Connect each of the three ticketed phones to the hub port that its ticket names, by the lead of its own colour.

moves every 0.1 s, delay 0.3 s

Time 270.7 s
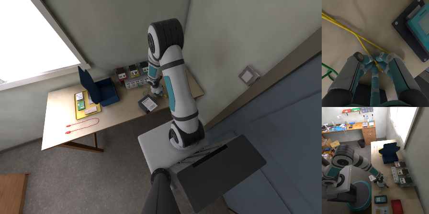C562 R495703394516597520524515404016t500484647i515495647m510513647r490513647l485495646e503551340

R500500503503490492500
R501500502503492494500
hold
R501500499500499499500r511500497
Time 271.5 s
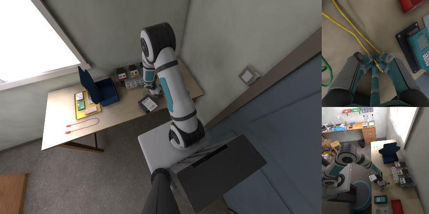C562 R495704397528591530548514413017t500484647i515495647m510513647r490513647l485495646e497554340

hold
hold
hold
Rm489498496r511499496
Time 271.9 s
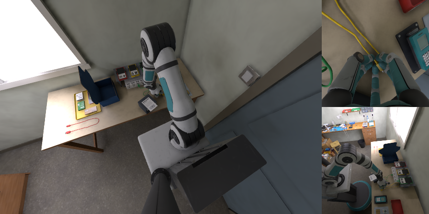C562 R495704397528591530548514413017t500484647i515495647m510513647r490513647l485495646e497554340

hold
R503500498501501500500
R505500495501504500500m489497496
R507501492500506500500
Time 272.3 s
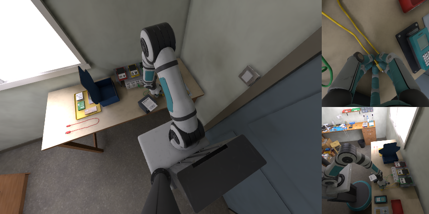C562 R495704397528591530548514413017t500484647i515495647m510513647r490513647l485495646e497554340

R507501492500507500500
R506501494500506500500t500497500i504499500m491500496r509501497l496499501
Rt500493500i507498500m494504496r506505497l493497501
Rt500490500i510497500m497508496r503509497l490497501
